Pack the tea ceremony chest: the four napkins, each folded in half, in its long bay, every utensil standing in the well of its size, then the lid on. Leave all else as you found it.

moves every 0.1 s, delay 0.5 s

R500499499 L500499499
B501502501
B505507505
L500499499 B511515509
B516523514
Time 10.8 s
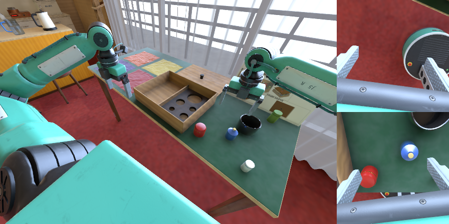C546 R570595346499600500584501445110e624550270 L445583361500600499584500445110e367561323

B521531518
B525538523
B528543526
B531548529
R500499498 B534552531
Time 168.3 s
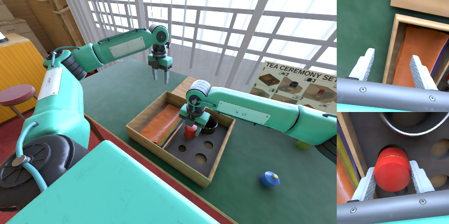C546 R525620333500600500583500444055e605562285 L489589393500600500583500445060e405552356

R500505498
R500505499
R501505499
R501505499
R500504499
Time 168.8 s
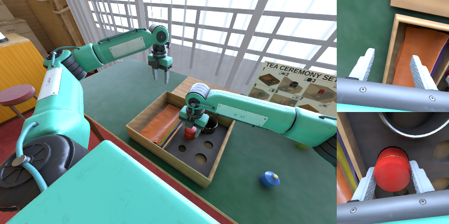C546 R525623333500600500583500444055e604563285 L489589393500600500583500445060e405552356

R500499499
hold
hold
hold
hold
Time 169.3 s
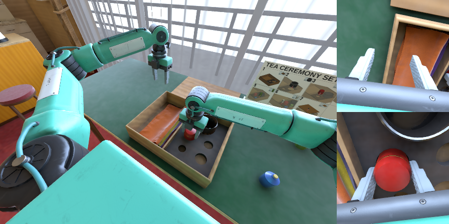C546 R525626333500600500583500444055e604565284 L489589393500600500583500445060e405552356

hold
R500499498500500500510
hold
hold
hold
R501496499
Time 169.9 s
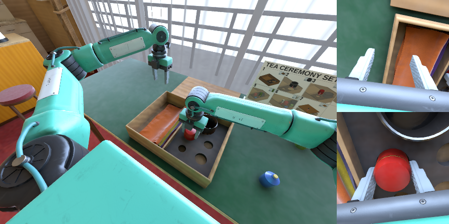C546 R525626333500600500583500444055e604565285 L489589393500600500583500445060e405552356

R501494499
R500492499
R500491499
R500488499501500500500
R500486499
R500483499
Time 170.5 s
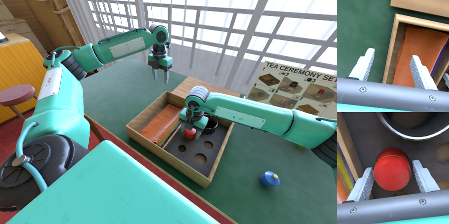C546 R525625333500600500583500444065e604565284 L489589393500600500583500445060e405552356

R501481498
R502477497
R504473495
R509471491
R515473486
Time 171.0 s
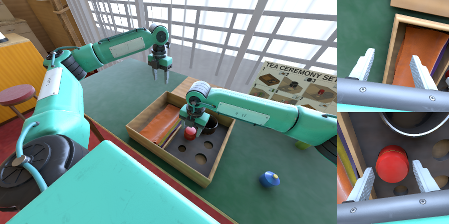C546 R525620333500600500583500444065e605562285 L489589393500600500583500445060e405552356

R519480482
R522489479
R527493476
R531494472
R535495468
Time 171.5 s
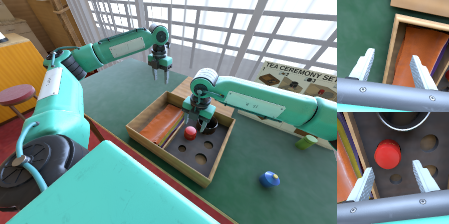C546 R527607330500600501583501444065e607555283 L489589393500600500583500445060e405552356

R538496465
R540496464
R540497464
R538498466500500499500
R536500467
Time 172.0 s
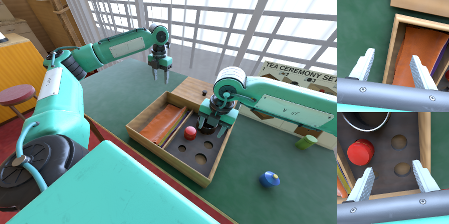C546 R541601318499600501583501444065e620552273 L489589393500600500583500445060e405552356

R533501469
R531502472e520501459
R528503475
R526503476
R524503478
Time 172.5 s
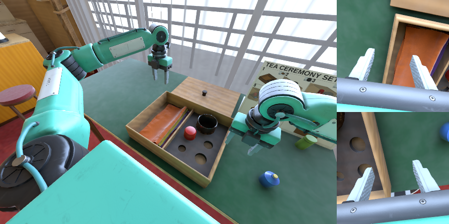C546 R561600301500600501583501444065e638553252 L489589393500600500583500445060e405552357

R521504480
R518504483
R515503486
R512502488
R510502490
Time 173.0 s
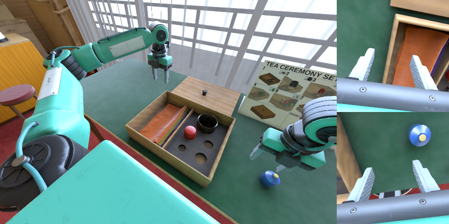C546 R577601287500600501583501444065e649554231 L489588393500600500583500445060e405552357

R508502492
R507501493
R505501494
R504501495
R502500497
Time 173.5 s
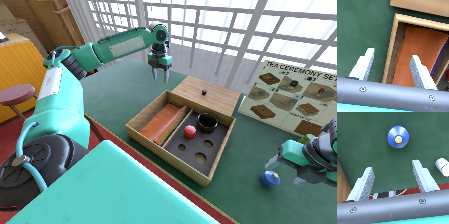C546 R585603280500600501583501444065e652556216 L489588394500600500583500445060e405552357

hold
hold
hold
hold
R500500500
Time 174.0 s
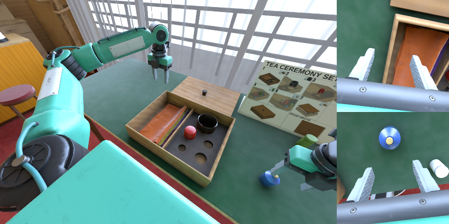C546 R588604277500600501583501444065e653557211 L489588394500600500583500445060e405552357

hold
hold
R499499499
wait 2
R502502502
R505506506
R507510510499500500500e499501507
R507513512
R506519511
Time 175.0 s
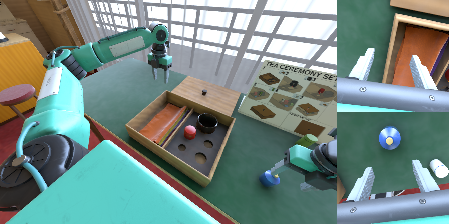C546 R588604277500600501583501444065e653557211 L489588394500600500583500445060e405552357

R505524508
R504527504
R502528502
R501527500
R500522499
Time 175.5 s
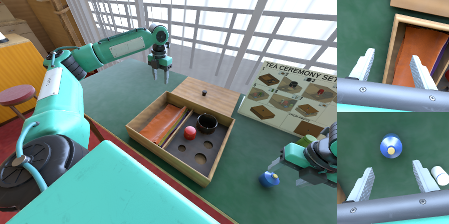C546 R591609282500600500583500444065e653559213 L489589394500600500583500445060e405552357

R500515499
R500511499
hold
R499501499
hold
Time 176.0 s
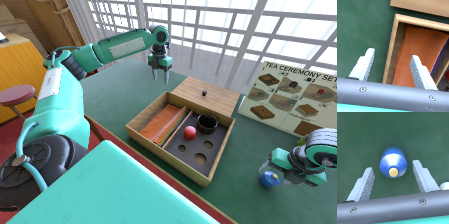C546 R592623284500600500583500444065e653566213 L489589393500600500583500445060e405552357

hold
R500499499500500500493
hold
R500500499500500500493
hold
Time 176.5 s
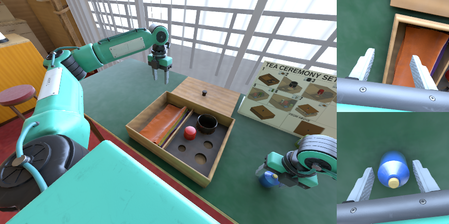C546 R592628284500600500583500444065e652569213 L489589394500600500583500445060e405552357

R500499499500500500493
hold
R500499499500500500493
hold
hold
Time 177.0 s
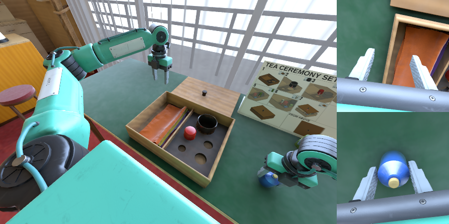C546 R593628284500600500583500444051e653569213 L489589394500600500583500445060e405552357

hold
R500497499
R500494499
R499491500
R499490500
R500488499
R500486499
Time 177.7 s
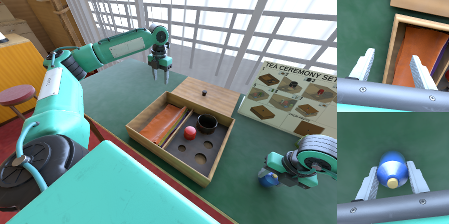C546 R593628284500600500583500444046e652569213 L489589393500600500583500445060e405552357

R499484499
R498482500
R496479501
R493477502e499488510
R485476504e497485518
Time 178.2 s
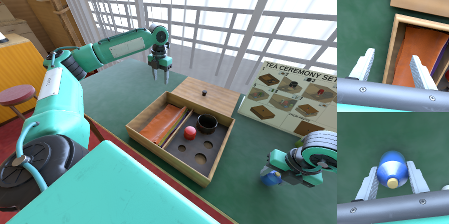C546 R592624284500600500583500444046e653567213 L489589393500600500583500445060e405552357

R477475507e496487525
R469478509501500500500
R465483510
R463488511
R461491511
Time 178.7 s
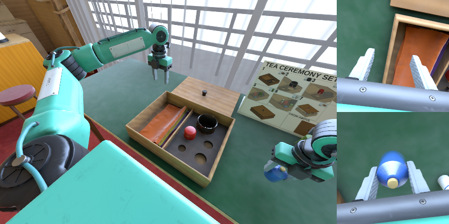C546 R590613285500600500583500444046e652562216 L489589394500600500583500445060e405552357

R458494511
R457495511
R456496512e476495543
R457497512e473492541
R459498511e472495538
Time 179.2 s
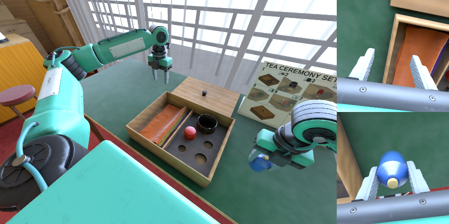C546 R573604291500600500583500444046e648557233 L489590393500600500583500445060e405552357

R462499511
R465503512
R468510512
R476514509
R485515504
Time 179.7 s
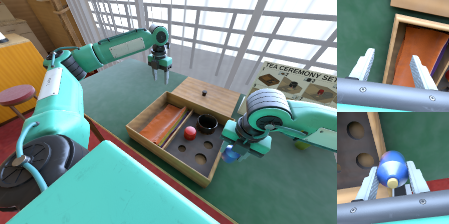C546 R550602297501600500583499444046e635554257 L489589393500600500583500445060e405552356

R494516501
R498516500
R499515500
R499513499
R500511499
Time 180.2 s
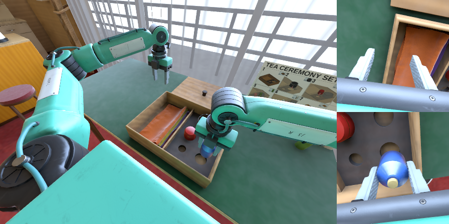C546 R534607303501600500583499444046e622555272 L489590393500600500583500445060e405552356

R500509499
R500508499
R500506499
R500503498
hold
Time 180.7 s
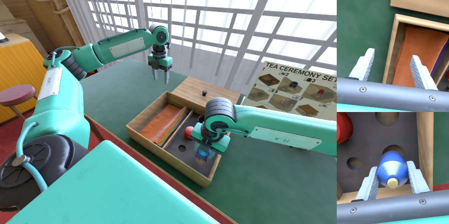C546 R532616304500600500583500444046e620560274 L489589393500600500583500445060e405552356

hold
hold
hold
R501499499
hold
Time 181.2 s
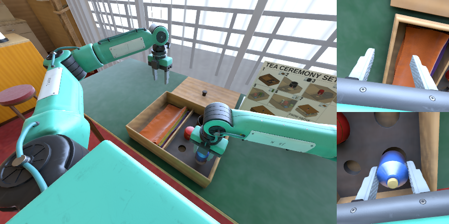C546 R532619304500600500583500444046e620563274 L489589393500600500583500445060e405552356

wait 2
R500500498
R501502497
R501504497
R500504498
R500504498
R500505499
R500505499
R500505499
R501505498
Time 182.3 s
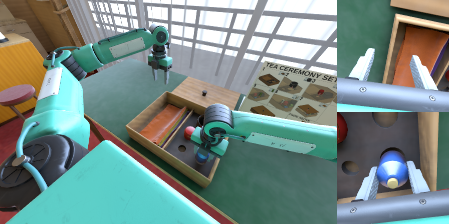C546 R533620303500600500583500444046e620564273 L489589393500600500583500445060e405552356

R501504498
R500504499
R500505499
R500505499
R500505499
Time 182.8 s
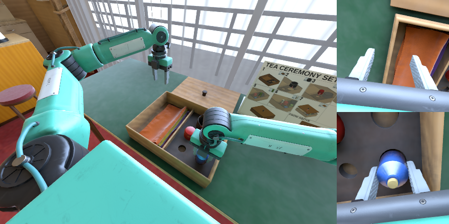C546 R533623303500600500583500444046e620565273 L489589393500600500583500445060e405552356

R500503499
R500499499
hold
hold
R500499498
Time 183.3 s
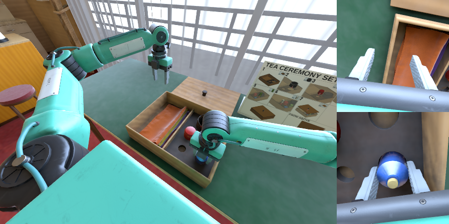C546 R533626303500600500583500444046e620567273 L489589393500600500583500445060e405552356

hold
hold
R500499499500500500511
hold
hold
hold
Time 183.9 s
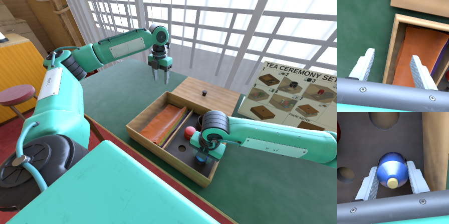C546 R533627303500600500583500444046e620567273 L489589393500600500583500445060e405552356

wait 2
R500497498
R500495498
R501493499
R501492499
R500490499
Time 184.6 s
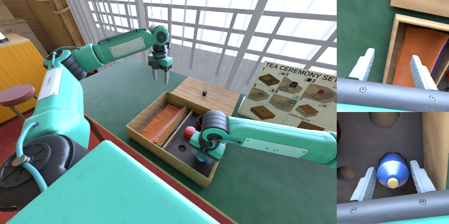C546 R533627303500600500583500444057e620567273 L489589393500600500583500445060e405552356

R500489499
R500488498
R500487498
R501484499
R501482499500500501500
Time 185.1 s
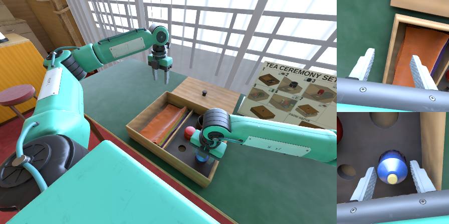C546 R533624303500600500583500444057e620566273 L489589393500600500583500445060e405552356

R504478499
R507475499
R512474499
R516476500
R520483500
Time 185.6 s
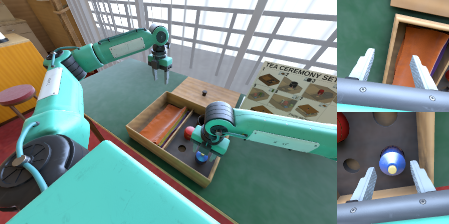C546 R533617303500600500583500444057e621562273 L489589393500600500583500445060e405552356

R524491501
R527495501
R531495502
R536495502
R541496502
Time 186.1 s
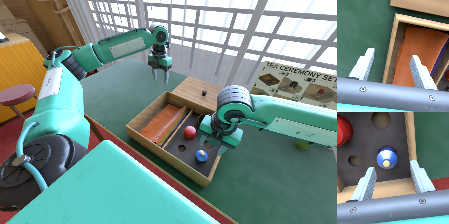C546 R538604304499600500583501444057e624556270 L489589393500600500583500445060e405552356

R545497502
R548497503
R551497503
R553497503
R553497504
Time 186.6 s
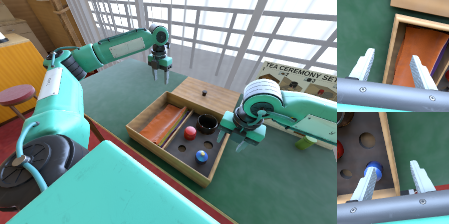C546 R555602305499600500583501444057e634555259 L489589393500600500583500445060e405552356

R553498504e512499472
R551498503500501499500e510499475
R549498503e508498478
R546499503e506500482
R544500503
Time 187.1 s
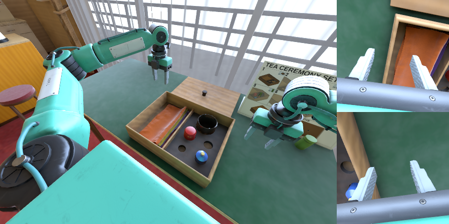C546 R581601308499600500583501444057e644556242 L489589393500600500583500445060e405552357

R541500502
R540500502500500500500
R537501502
R535501502
R531501502
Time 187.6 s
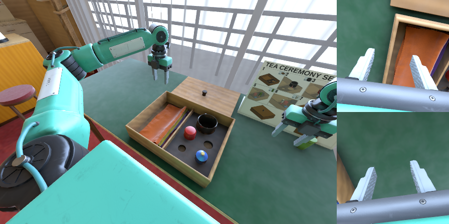C546 R607600311499600500583501444057e649555228 L489589393500600500583500445060e405552357

R529501502
R527501502
R524501501
R521501501
R519501501
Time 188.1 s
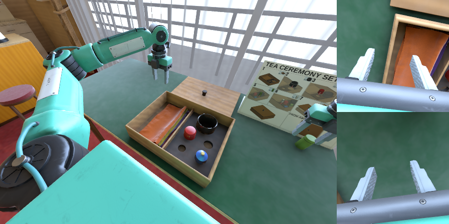C546 R628601313499600500583501444057e651556223 L489589393500600500583500445060e405552357

R516500501
R514500500
R511500500
R509500500
R508500500
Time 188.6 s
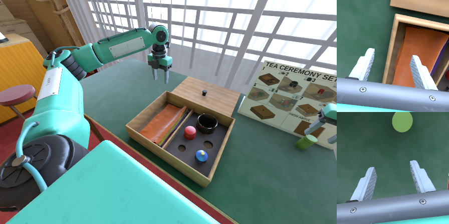C546 R641602314499600500583501444057e651557221 L488589393500600500583500445060e405552357

R507500499
R506500499
R505500500
R503500500
hold
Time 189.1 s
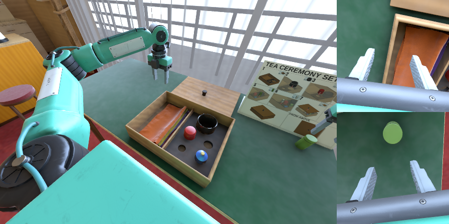C546 R648602315500600501583501444057e651557221 L488589393500600500583500445060e405552357

hold
R502501502
R504505506499500500500
R506510510
R507513513
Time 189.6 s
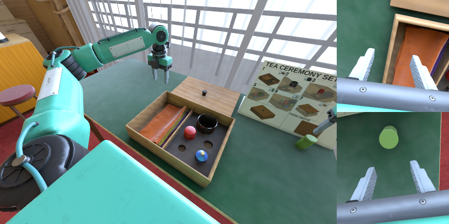C546 R650603315500600501583501444057e651557221 L488589393500600500583500445060e405552357

R507518512500499500500
R506523509
R504527505
R502528502
R500525500
R499521500
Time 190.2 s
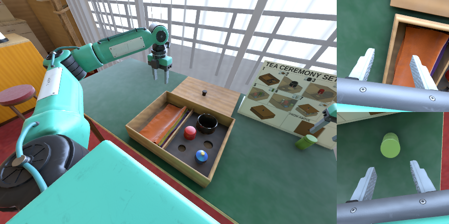C546 R653607319500600499583500444057e650558226 L488589393500600500583500445060e405552357

R500515499
R500511499
R500505499
hold
hold
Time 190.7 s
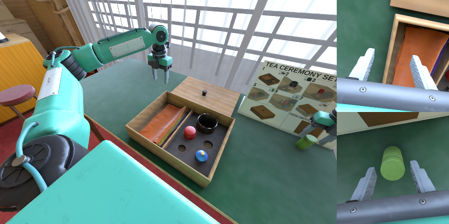C546 R655621322500600499583500444057e649564229 L488589393500600500583500445060e405552356

hold
hold
hold
R499499499
hold
hold
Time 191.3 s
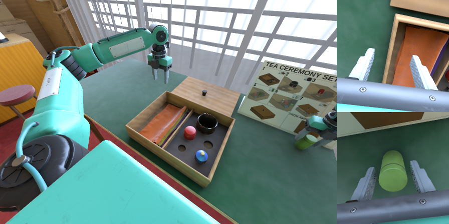C546 R655626322500600499583500444057e649567229 L488589393500600500583500445060e405552357

hold
R500499499500500500493
hold
R500499499500500500493
hold
R499499499500500500493
hold
R499499499500500500493
R500499499
R500499499501500500493
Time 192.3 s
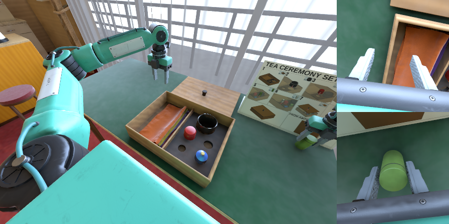C546 R655626322500600499583500444044e649567229 L488589393500600500583500445060e405552357

hold
hold
hold
R500496499e499496505
R500494499
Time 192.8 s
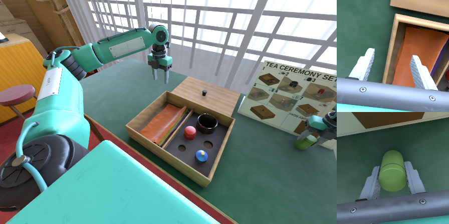C546 R655626322500600499583500444038e649567229 L488589393500600500583500445060e405552357

R499492499
R499492499
R500489499
R499488499
R499487498500500499500
R498486498
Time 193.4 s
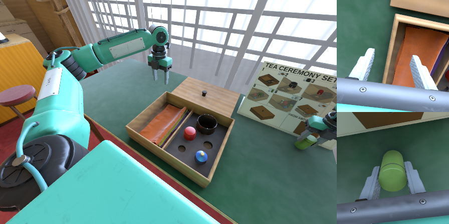C546 R655626322500600500583500444038e649566229 L488590393500600500583500445060e405553356

R498486499
R497486499
R494485498
R489484498
R483483498
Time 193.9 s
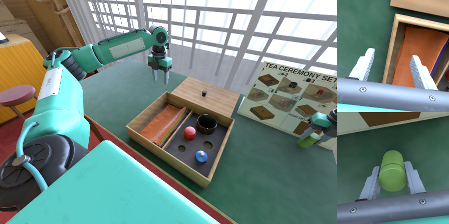C546 R654621322500600500583500444038e649564228 L488590393500600500583500445060e405553356

R476483498
R469483498
R464483498
R460485498
R458488498
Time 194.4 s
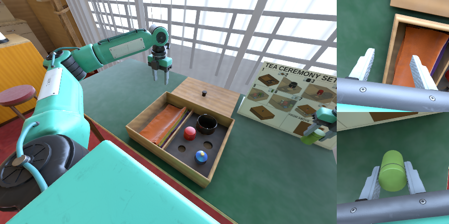C546 R652613322501600500583500444038e649561228 L488590393500600500583500445060e405553356

R457492498
R458495498
R457496498e495496513
R455496498
R454496498
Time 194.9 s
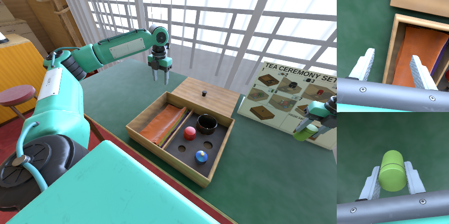C546 R635605321501600500583499444038e649558229 L488590393500600500583500445060e405553356

R453496498
R452497497
R451497497
R452497498
R453498498
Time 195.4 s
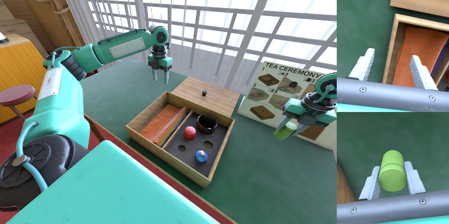C546 R612602321500600500583499444038e647556235 L488590393500600500583500445060e405552356

R455498498501500500500
R457498498
R459499499
R461499499
R463500499
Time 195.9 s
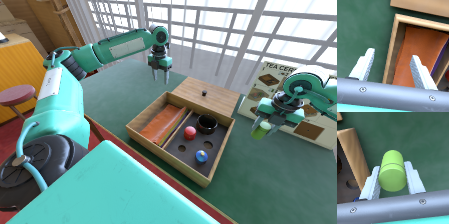C546 R586600320500600499583499444038e642556246 L489590393500600500583500445060e405552356

R465501499
R467505499e481499521
R469509500
R476512500
R484513500
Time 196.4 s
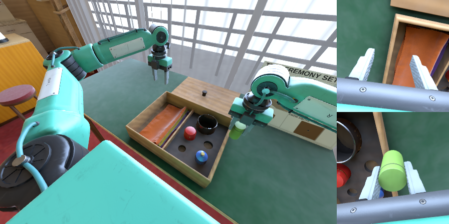C546 R563600320501600500583499444038e633555259 L489590393500600500583500445060e405552356

R493513499
R498513498
R499513498
R499513499
R499512499
